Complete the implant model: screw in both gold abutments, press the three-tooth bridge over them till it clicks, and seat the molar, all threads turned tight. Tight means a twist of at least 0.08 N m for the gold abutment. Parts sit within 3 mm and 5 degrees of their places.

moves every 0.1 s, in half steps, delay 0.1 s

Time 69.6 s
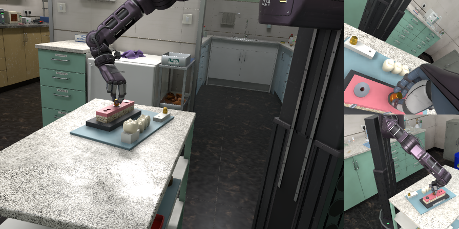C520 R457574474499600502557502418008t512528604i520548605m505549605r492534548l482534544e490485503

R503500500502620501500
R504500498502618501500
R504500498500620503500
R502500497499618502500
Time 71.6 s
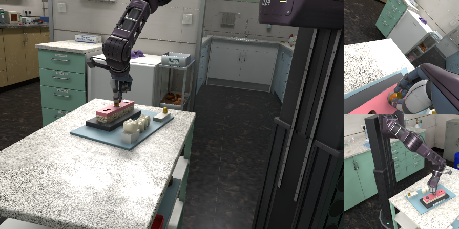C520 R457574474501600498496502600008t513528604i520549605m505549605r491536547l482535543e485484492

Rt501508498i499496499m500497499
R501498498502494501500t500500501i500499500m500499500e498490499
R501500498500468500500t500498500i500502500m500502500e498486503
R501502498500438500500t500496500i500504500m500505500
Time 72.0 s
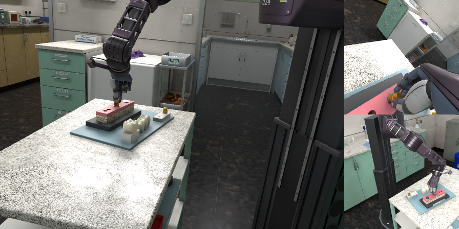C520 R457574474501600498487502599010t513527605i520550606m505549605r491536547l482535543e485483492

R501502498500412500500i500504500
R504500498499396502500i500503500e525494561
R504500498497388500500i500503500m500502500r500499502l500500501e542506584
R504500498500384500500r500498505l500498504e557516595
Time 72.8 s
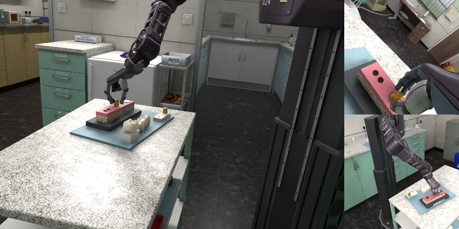C520 R457575474503600500400503504019t513523605i520555605m505555605r491535551l482533547e498483515

R500498500499386502500r500500502
R500498500499386502500r500500502l500500501
R498498499497386500500l500500501
R497496498498386499500e465486464
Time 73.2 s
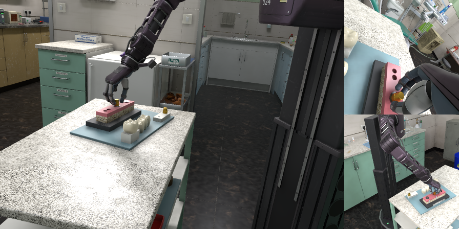C520 R457575474501600502435502424019t512523605i520555605m505555605r491534554l482533550e499477519

R500496497500384500500r500500501
R504502501503388500500e481534466
R504500501501388498500
R506500502501388498500
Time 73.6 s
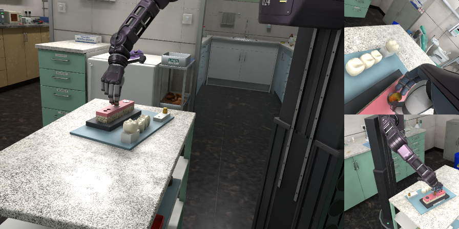C520 R456575474499600502501502400019t512523605i520555605m505555605r491534555l482533550e495479513

R504498498501386498500
R502498494501388498500
R502498494501400498500
R504498495500416500500
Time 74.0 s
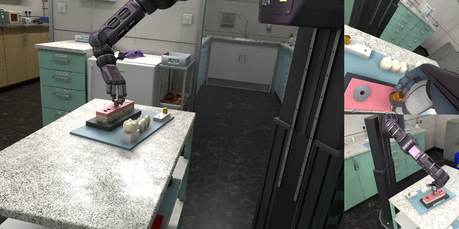C520 R457575474498600501577502436019t512523605i520555605m505555605r491534555l482533550e487488495

R504498498500450500500
hold
hold
hold
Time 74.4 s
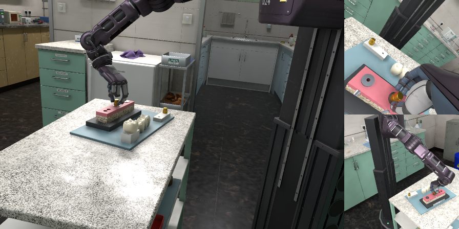C520 R457575474498600501589502455019t512523605i520555605m505555605r491534555l482533550e486489490

R502498497500500500500
R502498497500490500500t500505500i500494500m500495500
R502498497500472500500
R502498497500462500500t500505500i500494500m500495500
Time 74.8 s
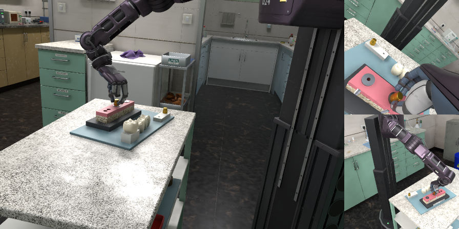C520 R457575474498600501591502459014t512525605i520553606m505552605r491534555l482533550e485489489

R502498497500466500500t500501500i500494500m500495500
R503498500500476500500i500499500m500495500
R503498500500484500500t500505499i499496499m500499499
R503500500502488501500t501515495i498493497m500496497r500500499l500500499
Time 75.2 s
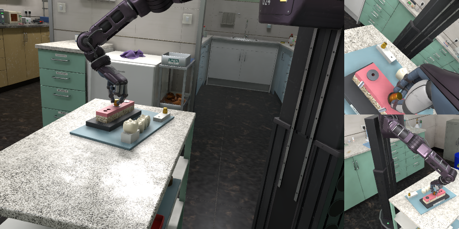C520 R457574474498600500598502481010t513526605i520549606m505548606r491534555l482533550e484489485

R501500498502492501500t502519493i498491496m500494496r500500498l501500498
R501500498500514500500
R503500500500546500500t501517494m500492496r500500498l501500498
R503500500500578500500r500500498l501500498e511492546
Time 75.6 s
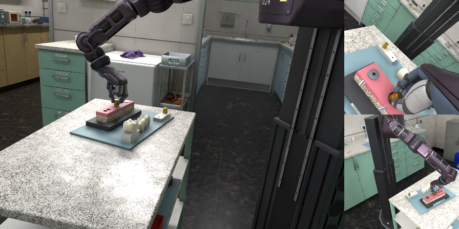C520 R457574474498600500596502471008t513528604i520548605m505549605r491534553l482533548e485490487

R503500500500600500500t502518494i498490497m499490496r500500498
R503500500500610500500i498492497m499491496r500500498l500500498
R503500500500614500500t503520493i498490497m499490496r500500498l500500498
R501500498500616500500t504522491i498490496m500489495r500500498
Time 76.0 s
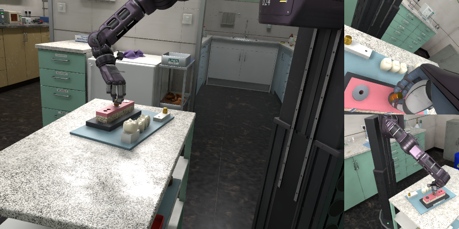C520 R457575474499600502550502414007t511528604i520548605m504549605r492534550l482533546e490485502

R501500498502614501500t504523491i498489496r500501498l500500498
R502500497502616501500m500489494r500501498l500501498
R504502498500614500500
R503504500499606502500
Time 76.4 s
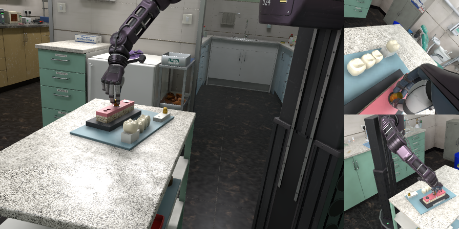C520 R457575474501600502472502404007t511528605i521547605m505549605r492535548l482534544e497479516

R503506500499592502500
R503508500500582500500t506523491m500488494r500501499l500501499
R501510498501576498500
R502512497501576498500e506518502
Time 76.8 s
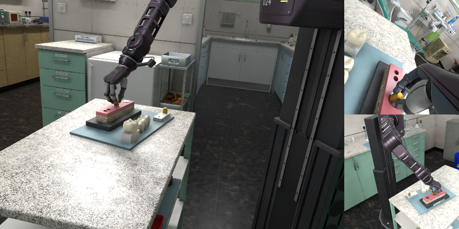C520 R457575474501600501426501432007t511528604i521547605m505549605r492535547l482534543e499477518

R504512498501576498500
R506512499500578497500
R504514498500576497500t508523490i497491496
R504512498500576497500
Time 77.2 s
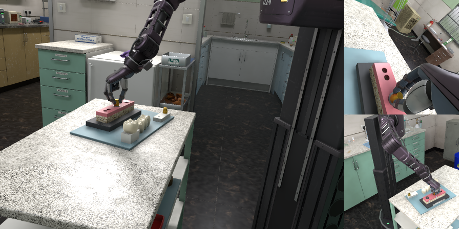C520 R457575474501600500402501480007t510528604i521546605m506550605r492536547l482535543e500480519

R504512498501576498500e480524467
R503512500501576498500e476524462
R503512500501576498500t512523491m498485493e477524460
R504512501500576497500e478526459
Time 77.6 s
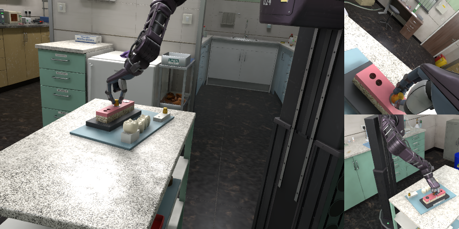C520 R456575474501600499405501533006t506529604i520545604m507550605r492536547l482535543e496484513

R504512501500578497500t516523491i498494498e480524457
R506512499500562497500
R506512499501532498500t518523490m495484492
hold
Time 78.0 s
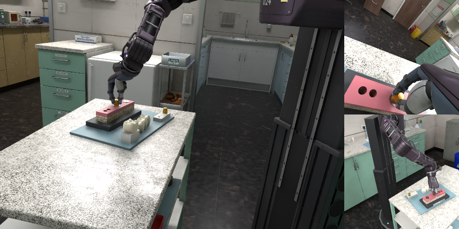C520 R456575474500600498431502572005t506530603i520544604m508551605r492536547l482535543e492488506

hold
hold
R506508502t513517494i498495498m501488495
R504506501t504506499i499498500m501496499
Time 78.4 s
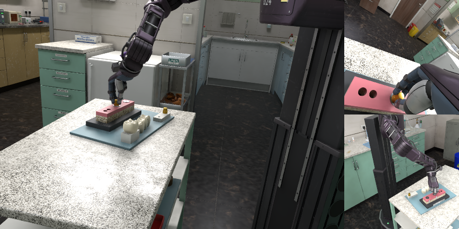C520 R456575474500600498431501572005t508530604i520544605m504551606r492536547l482535543e492488506

R504502501t499499500i500501500m500501500
R504494501t499497500i500503500m499503500
R506480502t500495500i500506500m499505500
R510464503501496498500t503489500i501514500m500510500r500500503l500500502
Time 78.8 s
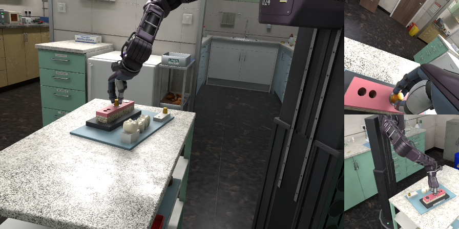C520 R457574474501600498431502572010t507527604i521547605m504553606r492536547l482535543e493488506

R524458508502470501500t504492500i500515499m501506499r500499503l500499503
R539462514502440501500t504495500i499509500r500498506l501498505
R552476521500414503500t503499500i499502500r500499504l500499503e556464579
R558492523500398503500m501500500e579474589
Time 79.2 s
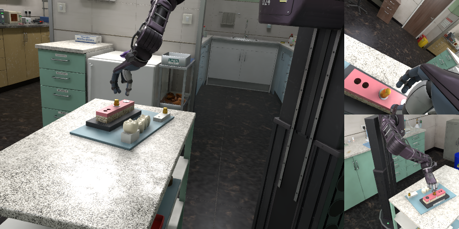C520 R463566477501600500410501543029t511519604i520561605m505560605r492534553l482533547e500481518

R562500524501388506500r500500502l500500501
R564502525501386506500l501499502
R564502525499386504500r500500502
R559502524498392503500
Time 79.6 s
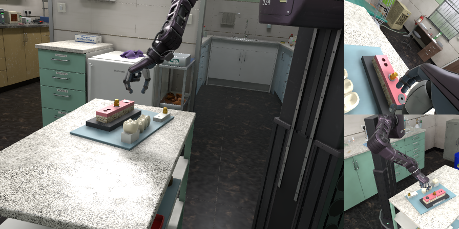C520 R476566482497600500406497466028t512519604i520560605m505560605r492534555l482532549e518476534

R544504521498420503500l500500501
R526502512499450502500
R515502506498468499500
R514500505498472499500
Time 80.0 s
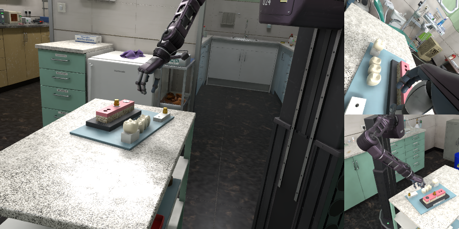C520 R482567485496600497428495431028t512519604i520560605m505560605r492534555l482532550e525473538

R514500505499472502500
R514500505499472502500
R515500506500472500500
R520500507500462500500e503498502
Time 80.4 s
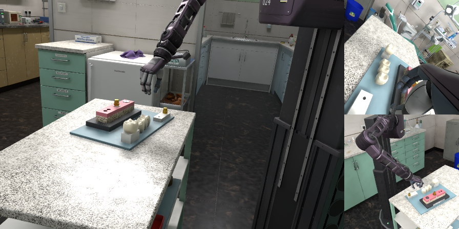C520 R486567487496600495445494417028t512519604i520560605m505560605r492534555l482532550e526472538

R535500514497432500500e503500502
R550504523497408500500
R552500524497410500500
R546506519498430499500
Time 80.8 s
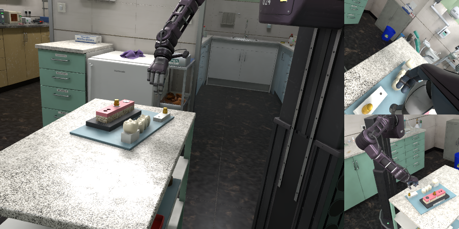C520 R493567490499600493489493401028t512519604i520560605m505560605r492534555l482532550e526472538

R528516509498458499500
R512522501
R503514500500496500500
R501504498
